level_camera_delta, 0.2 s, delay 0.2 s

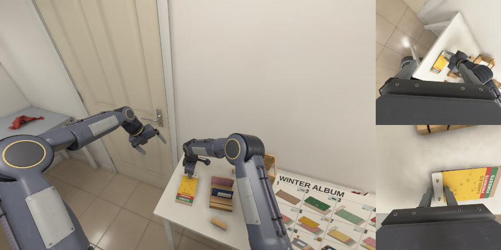R 18 746 500, 0 100 0, -25 0 -97, 32. L -169 532 512, 41 91 11, 87 -43 24, 108. Base. Camera 774, 0 61 79, 100 0 0

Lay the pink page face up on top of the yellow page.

R526436489500499500494 L500500500 B500500500
